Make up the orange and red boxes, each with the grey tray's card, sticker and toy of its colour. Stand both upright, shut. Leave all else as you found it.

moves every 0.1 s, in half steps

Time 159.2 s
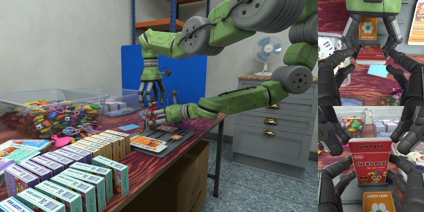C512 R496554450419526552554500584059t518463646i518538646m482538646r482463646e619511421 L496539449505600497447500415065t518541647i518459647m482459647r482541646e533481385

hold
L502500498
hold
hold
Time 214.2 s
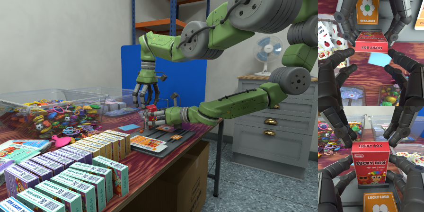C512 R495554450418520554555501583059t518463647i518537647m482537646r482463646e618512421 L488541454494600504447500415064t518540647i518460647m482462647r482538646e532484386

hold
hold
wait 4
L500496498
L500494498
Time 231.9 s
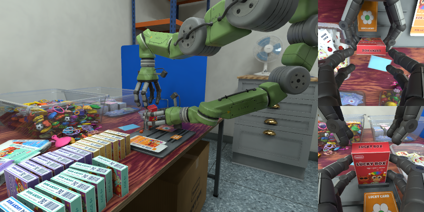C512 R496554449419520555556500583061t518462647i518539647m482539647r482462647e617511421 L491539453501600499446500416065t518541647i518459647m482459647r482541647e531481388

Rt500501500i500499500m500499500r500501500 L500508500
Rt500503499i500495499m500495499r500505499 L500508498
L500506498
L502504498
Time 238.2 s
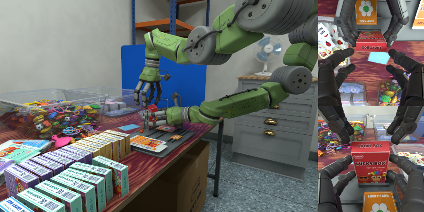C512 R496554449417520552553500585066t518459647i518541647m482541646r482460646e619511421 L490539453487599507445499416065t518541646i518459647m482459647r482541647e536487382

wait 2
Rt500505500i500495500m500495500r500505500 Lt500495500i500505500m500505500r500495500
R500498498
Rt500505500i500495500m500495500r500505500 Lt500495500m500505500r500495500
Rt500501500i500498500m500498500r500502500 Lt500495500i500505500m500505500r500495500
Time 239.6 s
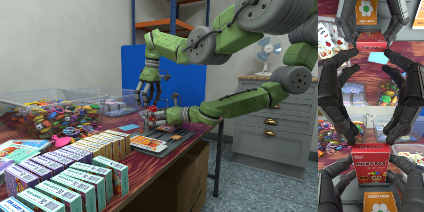C512 R496554449417520552553500585059t518463646i518538646m482538647r482463646e619511421 L490539453487599507445499416048t518532647i518468647m482468646r482532646e536488382

hold
hold
hold
hold
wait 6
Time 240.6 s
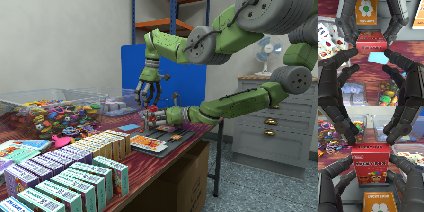C512 R496554449417520552553500585059t518463646i518538646m482538647r482463646e619511421 L490539453487599507445499416048t518532647i518468647m482468646r482532646e536488382

L500500498492498486500t500495500i500506500m500505500r500495500
L500502498487498474500t500490500i500510500m500510500r500490500
L500500498489500480500t500490498i500515496m500515497r500485497
Lt500477491i500534486m500532487r500468487
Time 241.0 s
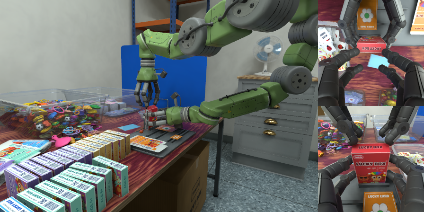C512 R496554449417520552553500585059t518463646i518538646m482538647r482463646e619511421 L490539453500600500446500416042t518528647i518470647m482480645r482521645e531482387

L504500496t500466483i500549473m500542476r500458476
L504502494t500464483i500550472r500466480
Lm500521488r500479488
L500504498
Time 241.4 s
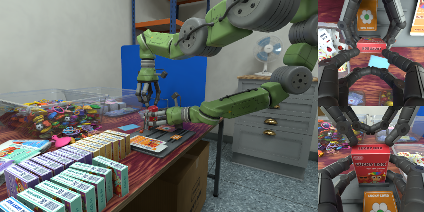C512 R496554449417520552553500585059t518463646i518537646m482537647r482463647e619511421 L491540452500600500446500416042t518528647i518470647m482495638r482505638e531482387

hold
L500504498t500465483r500480488
L500504498
L498504500t500466484i500549474m500519489r500481489
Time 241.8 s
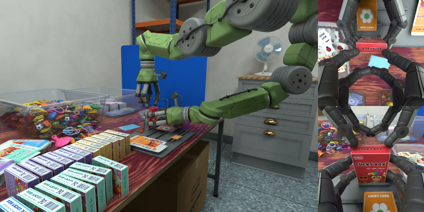C512 R496554449417520552553500585059t518463646i518538646m482537647r482463647e619511421 L490540453500600500446500416042t518528646i518470647m482495639r482505639e531482387

L498504500
R502500502500500500500t500506500m500497499r500505499 L496504496t500482491i500537479m500518489r500482489
Rm500498500r500503500 L496508492t500521512i500485508m500483508r500517508
R504498504 Li500482509
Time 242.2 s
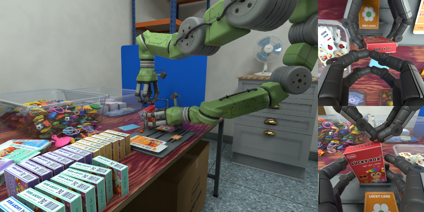C512 R495554449416520551552499585061t518457647i518534646m482538647r482461647e618511421 L490540454500600501446501416008t518510642i518486643m482491642r482509642e530481388

Li500480509
Ri500497499m500496499r500504499 Li500488504m500492502
Ri500495499r500505499 Li500495502
Li500498501
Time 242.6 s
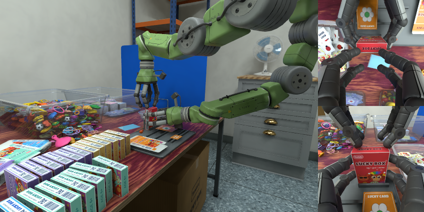C512 R496554449417520551552500585059t518463647i518538646m482538646r482463646e619511421 L490541453500600500446500416034t518522647i518471649m482479647r482522647e530481388

L502498498500500500500i500499500
Li500501500
Li500502499
Li500503499
Li500504498
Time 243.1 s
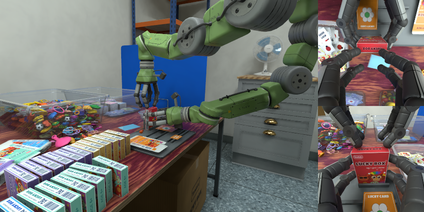C512 R496554449417520551552500585059t518463647i518537646m482538646r482463646e619511421 L490541453500600500446500416034t518522647i518472648m482478647r482522647e530481388

L500500498i500505498
L500502498t501500499i500506498
L500502498500500502500i500507498
hold
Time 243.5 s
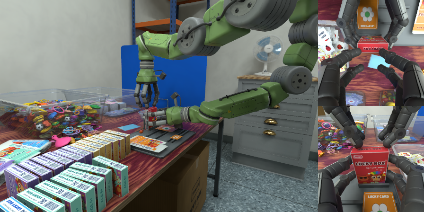C512 R495554449417520551552500585059t518462647i518537646m482537646r482463646e619511421 L490541453500600500446500416033t519522646i518474647m482478647r482522647e530481388

Li500508498
Li500508498
Li500509498
Li500510498
L500498496t499499500
Li500510498
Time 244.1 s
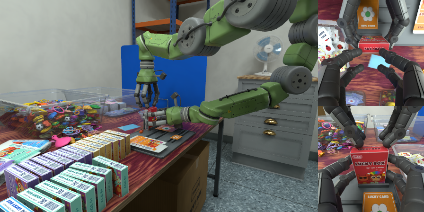C512 R495554449416520551552500585059t518462647i518536646m482537646r482462646e619511421 L490541453500600500446500416031t519522646i518475647m482478647r482522647e531481388

Ri500494500m500497500r500505500 L500498494i500510498
Li500510498
Lt500501500i500511498
L500502496i500511497
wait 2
Li500511497
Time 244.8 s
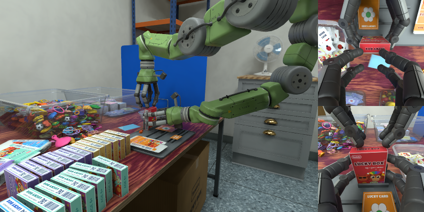C512 R495554449416520551552500585058t518461647i518535647m482536646r482461647e619511421 L490541453500600500446500416029t518522646i518477647m482478647r482522647e531481388

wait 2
L498502496
L498504496
L498506494
Ri500496499m500499500 Li500511497
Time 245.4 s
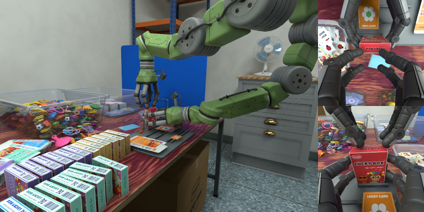C512 R495554449416520551552500585059t518461647i518535647m482536646r482461647e619511421 L490541454500600500446500416029t518522646i518478647m482478647r482522647e530481388

L500506494
L500508494
Lt501500501i500511496
hold
hold
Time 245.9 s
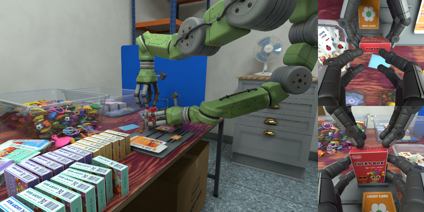C512 R495554449416520551552500585059t518461647i518535646m482536646r482461647e619511421 L490541454500600500446500416028t518522647i518478647m482478647r482522647e530481388

hold
hold
L500504494
L502500494
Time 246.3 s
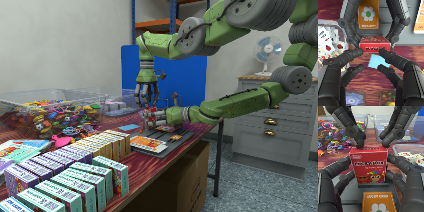C512 R495554449416520551552500585059t518461647i518535646m482536646r482461647e619511421 L490541454500600500446500416028t519522647i518478647m482478647r482522647e530481388

L502496496i500512496
L500492496
L500488494t500499500
L500486494i500510497
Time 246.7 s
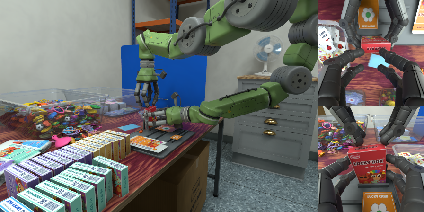C512 R495554449416520551552500585059t518459647i518534646m482538646r482463647e619511421 L490539453500600500446500416026t519522647i518480646m482478647r482522647e531481388

L500484496i500509497
Ri500498500m500496500r500503500 L498484496
Li500507498
R504504500 L500492498
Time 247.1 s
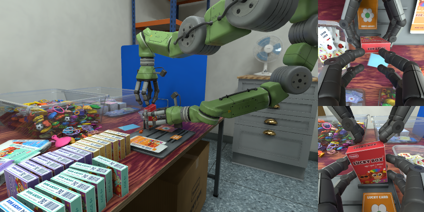C512 R495554449416520551552500585060t518459647i518534646m482540647r482463647e619511421 L490538453499600500446499416025t519522647i518480646m482478647r482522647e531481388

Li500507498
Li500506498
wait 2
L500498500i500505498
L500504500
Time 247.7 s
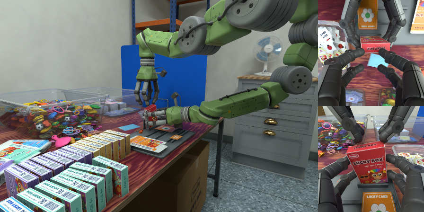C512 R496554449417520551552500585060t518459647i518535646m482540647r482463647e619511421 L490538453499600500446499416025t519522647i518480646m482478647r482522647e531481388

L502506502
L502508502i500504498
L502508500
L502508498i500502499
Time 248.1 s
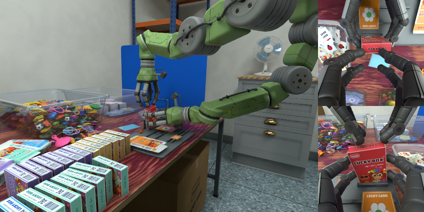C512 R496554449417520551552500585059t518460647i518535646m482539647r482463647e619511421 L490540454500600500446500416025t519522647i518481645m482478647r482522647e531481388

hold
L500506498i500501501
Li500501501
Li500501501
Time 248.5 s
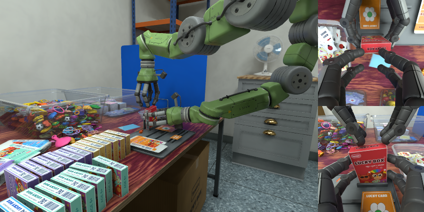C512 R496554449417520551552500585059t518461647i518536646m482539647r482464647e619511421 L490540454500600500446500416026t519522647i518480646m482478647r482522647e530481389

Ri500495499 Li500501501
Li500501501
Lt500502500i500499501m500498500r500502500
Lt500507500i500492501m500493500r500507500
Ri500496499m499494499 L500502494i500491501m500493500
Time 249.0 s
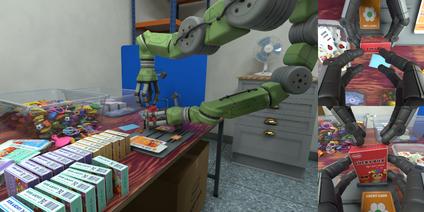C512 R496554449417520551552500585059t518461647i518536646m482539647r482464647e619511421 L490540454500600500446500416030t519524647i518478646m482476647r482524647e530481389

L502500496i500490501
Li500491501
Rm499496500r499504499 Li500496500
Li500501500
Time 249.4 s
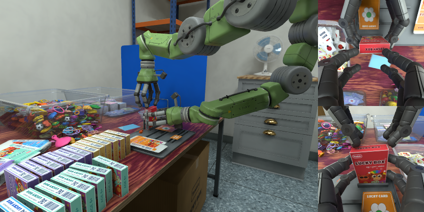C512 R496554449417520551552500585059t518462647i518536646m482538646r482463647e619511421 L490540454500600500446500416044t519528647i518468647m482471647r482529647e531481388

hold
hold
hold
hold
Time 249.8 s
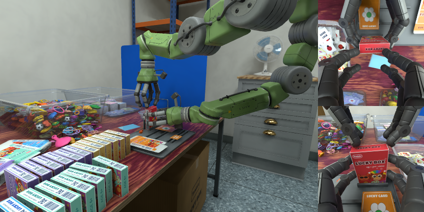C512 R496554449417520551552500585059t518462647i518537646m482538646r482463646e619511421 L490540454500600500446500416042t519528647i518470647m482471647r482529647e531481388

hold
L500492498t500495500i500506500m500505500r500495500
L500488496
L500488494m500505500r500495500
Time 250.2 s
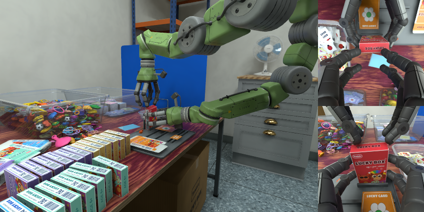C512 R496554449417520551552500585059t518462647i518537646m482538646r482463646e619511421 L490539454499600500446500416035t519525647i518474647m482474647r482526647e531480388

L500490494t500495499i500506499m500505499r500494499
L500490496t500499500i500502500m500501500r500499500
L500492496i500503499
Lr500501500
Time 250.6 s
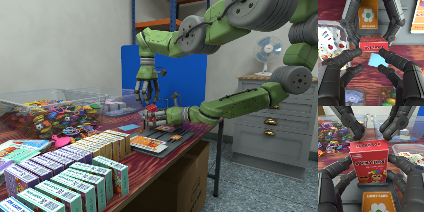C512 R496554449417520551552500585059t518462647i518536646m482538646r482463646e619511421 L490537453500600500446500416031t519522647i518475647m482477646r482522647e531480388

hold
Li500504499
L502498498
Li500505499
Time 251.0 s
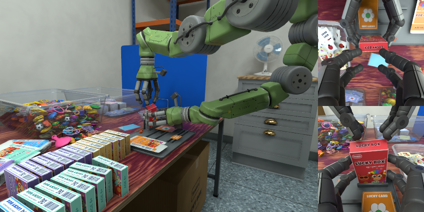C512 R496554449417520551552500585059t518462647i518536646m482538646r482463646e619511421 L490537453500600500446500416032t519523647i518475647m482477646r482523646e531480388

hold
Li500505498
Li500506498
Rt500503500i500496500m500497500r500503500 Lt500503499i500503498m500498500r500503500
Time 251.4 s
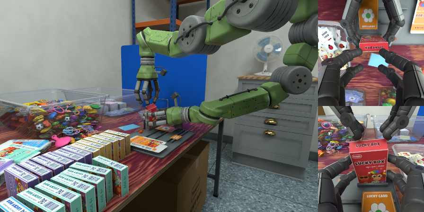C512 R496554449417520551552500585059t518461647i518536646m482538646r482463646e619511421 L490537453500600500446500416031t519523647i518476647m482477646r482523646e531480388

Rt500501500i500499500m500499500r500501500 Lt500508500i500497499m500492500r500508500
Rt500499500i500501500m500501500r500499500 L502498500t500511500i500492499m500489500r500511500
Rt500499500i500502500m500502500r500499500 Li500491500m500491500
Rt500498500i500502500m500502500r500498500
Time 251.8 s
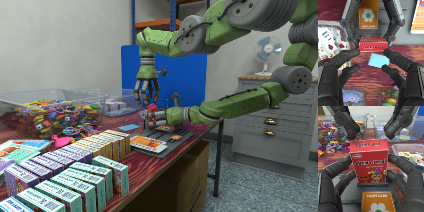C512 R496554449417520551552500585061t518460647i518537646m482539647r482462646e619511421 L490537453500600500446500416047t519533647i518470646m482468647r482532647e531480388

Rt500498500i500502500m500502500r500498500 Li500496501
Rt500499500i500502500r500498500
Ri500502500r500498500 L500496498
L500494496
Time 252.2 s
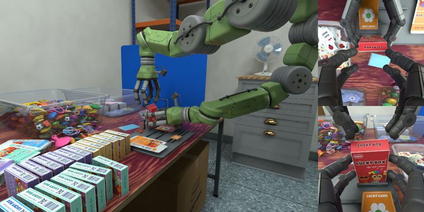C512 R496554449417520551552500585065t518459647i518540646m482541647r482460646e619511421 L490537453500600500446500416052t519534647i518466647m482466647r482534646e531480388

hold
hold
hold
Rt500505500i500495501m500495500r500505500 L498486496502498500500t500506500i500495500m500495500r500505500
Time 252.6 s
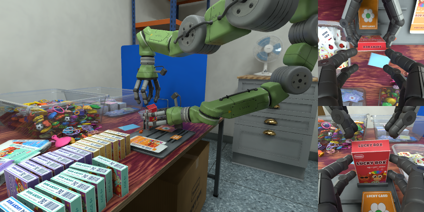C512 R496554449417520551552500585065t518459647i518540646m482541647r482460646e619511421 L490537453500600500446500416052t519534647i518466647m482466647r482534646e531480388

R502498500500498500500 L496470490502496498500i500494500m500494500r500506500
Rt500505500m500495500r500505500 L489450472502496498500
Rt500501500i500498500m500498500r500502500 L481440454
Rt500504499i500493499m500494499r500506499 L476434435500498500500
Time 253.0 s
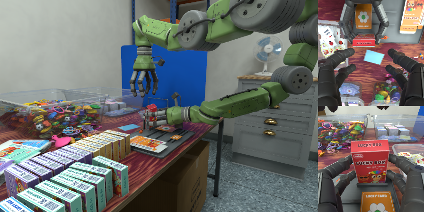C512 R496554449416520551552500586060t518462647i518538647m482538647r482463647e619511421 L487526447500600502448501415063t519540647i518460647m482461647r482539646e530478384

L472436421
Ri500494499 L472442417498500500500
L474448423
Re498502500 L481460442e499470472
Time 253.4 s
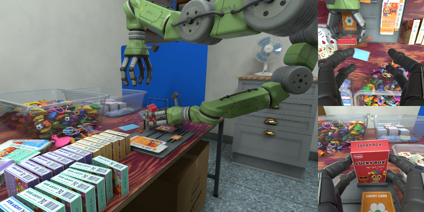C512 R496554449416520551552500586059t518463646i518537647m482538646r482463646e619511421 L481514431500600502448501414064t519540647i518460647m482460647r482540646e530475375

L487474462498502500500e501472480
Re496498500 L495488480e500482492
L498496492498500500500
L502500498
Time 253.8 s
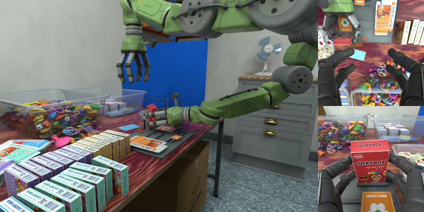C512 R496554449416520551552500586059t518463646i518537647m482538646r482463646e619511421 L480512427500600501448501415064t519540647i518460647m482460647r482540646e530471372

hold
hold
hold
R502490498 L492498484
R502480498500500502500 L479498465
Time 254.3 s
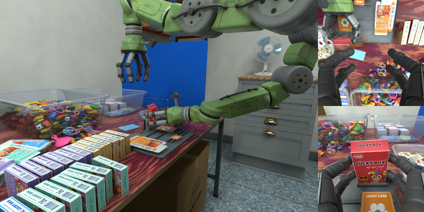C512 R496553449416520551552500586059t518463646i518537647m482538646r482463646e619511421 L479512426500600500448500415064t519540647i518460647m482460647r482540646e530471372

R500462496500502502500e504500500 L463498441e491496472
R494446492500502502500 L450498421
R476442481500502502500 L440500404
R457450469500500502500e484498500 L435502398e479498459
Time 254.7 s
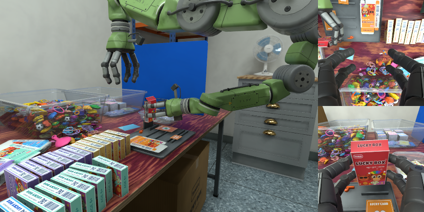C512 R494544448416519551553501585059t518463646i518537647m482538646r482463646e620510421 L469512411500600501448501415064t519540647i518460647m482460647r482540646e527471364

R431468460500496502500 L433504398
R413490454500492500500 L433508398
R407508450500490500500 L435514398
R411524448500488500500e408486484 L437518398
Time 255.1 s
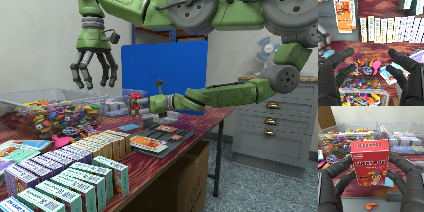C512 R477541438414518548549501587059t518463646i518537647m482537646r482463646e605510419 L454514389501600501448501415064t519540647i518460647m482460647r482540646e521471356

R421534452498490500500 L440518404
R433538456498490500500 L446516415
R453538467 L462512435
R472534481500496498500 L475506459
